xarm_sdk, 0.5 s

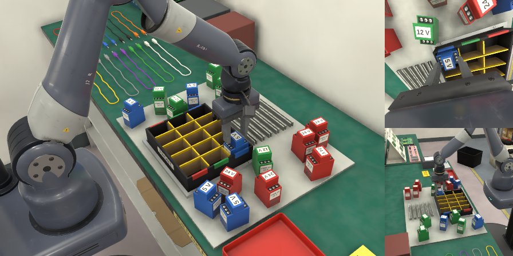R 501 -27 103, 0 1 -100, -100 -3 0, 43. Base. Camera 81 -622 756, 34 68 -65, 86 -50 -7
arm.set_servo_cartesian([501.4, -26.7, 102.8, 179.9, 0.3, -88.2])
arm.set_gripper_position(335)
base.move(0.0, 0.0, 0.0)

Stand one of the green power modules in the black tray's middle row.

arm.set_servo_cartesian([510.4, -50.5, 137.7, 180.0, 0.2, -62.0])
base.move(-0.1, 0.0, 0.0)
